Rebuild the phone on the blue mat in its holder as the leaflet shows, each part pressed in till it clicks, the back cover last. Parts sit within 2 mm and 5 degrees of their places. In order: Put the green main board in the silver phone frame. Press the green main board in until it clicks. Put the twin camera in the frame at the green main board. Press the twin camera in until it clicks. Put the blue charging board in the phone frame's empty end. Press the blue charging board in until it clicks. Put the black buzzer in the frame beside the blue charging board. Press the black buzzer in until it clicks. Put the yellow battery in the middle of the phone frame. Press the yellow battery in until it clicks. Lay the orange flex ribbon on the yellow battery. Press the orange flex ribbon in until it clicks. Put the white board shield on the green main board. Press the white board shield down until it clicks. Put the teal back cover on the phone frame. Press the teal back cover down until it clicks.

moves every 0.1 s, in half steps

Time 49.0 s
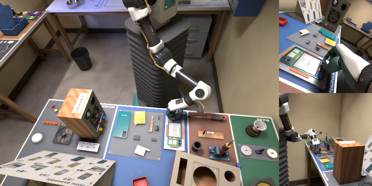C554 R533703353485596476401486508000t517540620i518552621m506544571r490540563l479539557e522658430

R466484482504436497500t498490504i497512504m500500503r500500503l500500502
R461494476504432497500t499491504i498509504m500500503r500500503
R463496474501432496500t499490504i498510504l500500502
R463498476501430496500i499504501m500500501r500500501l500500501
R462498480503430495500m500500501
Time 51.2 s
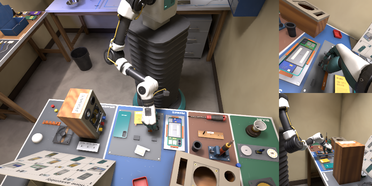C554 R511703343525596492484496401009t515530625i515563625m506544574r490540566l478539559e454655436

hold
hold
R495498495492502501500
R490498490482504503500
R490500490476504504500
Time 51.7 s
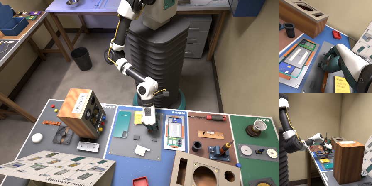C554 R510704342524596487482491402009t515530625i515563625m506544574r490540566l478539559e454655437

R492500491478502504500
R497504494486502502500
R501508496
R508506499
R510506498
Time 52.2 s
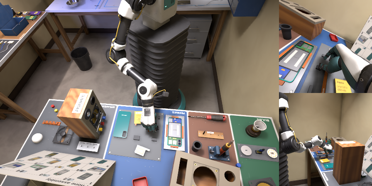C554 R509705340522595477481481404009t515530625i515563625m506544574r490540566l478539559e456656440

R510504500
R508504501
R506504501
R506504499
R510502498
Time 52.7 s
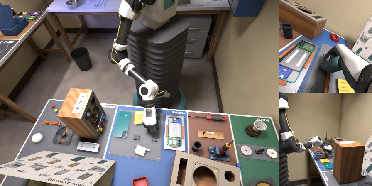C554 R511707340522595477481481404009t515530625i515563625m506544574r490540566l478539559e459658440

R512500500
R514500500t500500499
R512498498
R510496498
R504492499t500499500
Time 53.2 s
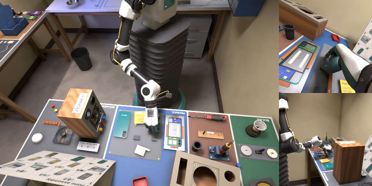C554 R513707339522595477481481404008t515530624i515563625m506544574r490540566l478539559e462659440

R502488502
R500484502502500500500
R501488508510498498500
R500492514518494497500
R501496516524492498500
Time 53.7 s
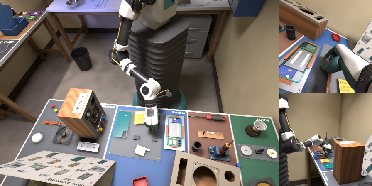C554 R513705341524596483482487402008t515530624i515563625m506544574r490540566l478539559e459658439

R499498516522494498500
R502498510514496498500
hold
R502496502
hold
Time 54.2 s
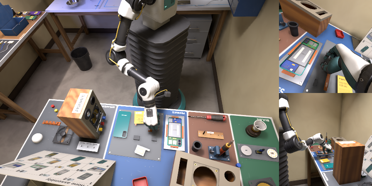C554 R513705343526596494486498401008t515530624i515563625m506544574r490540566l478539559e456656436

hold
hold
R492502499498500488500
R482504501496502476500
R472508505494502467500
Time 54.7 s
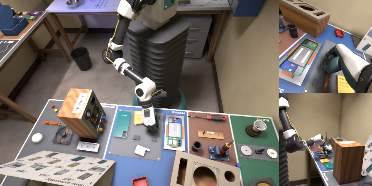C554 R511706343535593492485497401008t515530624i515563625m506544574r490540566l478539559e452653436

R474506505494500465500
R476506504494500467500
R480504503495500470500
R489502504499500482500
hold
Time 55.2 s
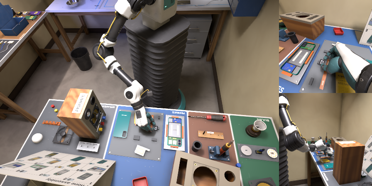C554 R507707344556582489484498401008t515530624i515563625m506544574r490540566l478539559e440645437

R502498500500500498500
R502498500
hold
hold
R508504501
R512510500
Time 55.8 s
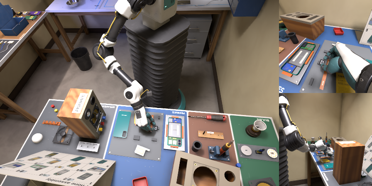C554 R507707344556582489484498401008t515530624i515563625m506544574r490540566l478539559e440645437

R512512500
R510508500
hold
R504500501500500502500
R502498500
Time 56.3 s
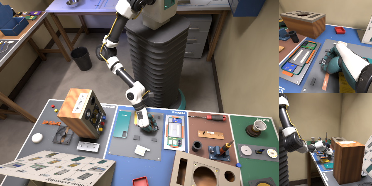C554 R509709344556582489484498401008t515530624i515563625m506544574r490540566l478539559e443648438

hold
hold
Rt500504500i500496500
hold
Ri500496500
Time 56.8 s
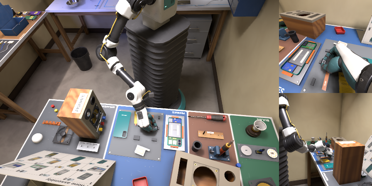C554 R509709344556582489484498401004t515533624i516560625m506544574r490540566l478539559e444648438

Rt500503500i500495500
Rt500503500
Ri500499500
hold
Rt501503499i501494498m500500499r500500499l500500499
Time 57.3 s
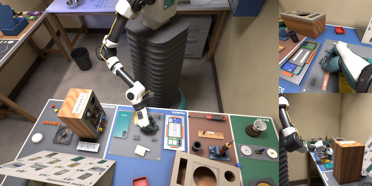C554 R509709344556582489484498401001t515535624i516558626m506544574r490540566l478539559e443648438

Rm500500497r500500498l501500498
Rr500500497l501500497
Rm500500497r500500497
Rm500500497l500501498
Rr500501498
hold
R500496502
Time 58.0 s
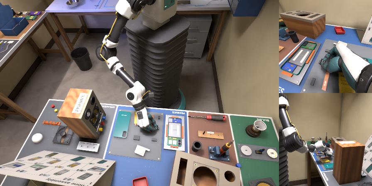C554 R509709344556582489484497401001t515534624i516557625m507544569r491541561l479540556e443648438

hold
R494488501
R488474502t500501500i500499500m500500499l500500499
R495466507499500506500
R519466515501500518500t499501501i500500501m500500506r499499505l500499504
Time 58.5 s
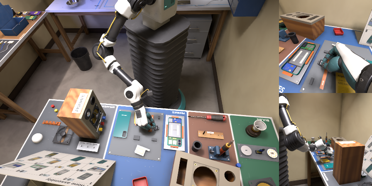C554 R507706344555583489484497401000t516538623i517552624m507544568r491541561l479540555e439644437

R547474522503500530500t499502501i500499501
R567482525506500535500t499503501i500498501r500500504
R576492525507500537500t500505500
R569496522506500533500t500504499i500497499
R541498513504500522500t501506498i501494498m500500497r500500498l501500498
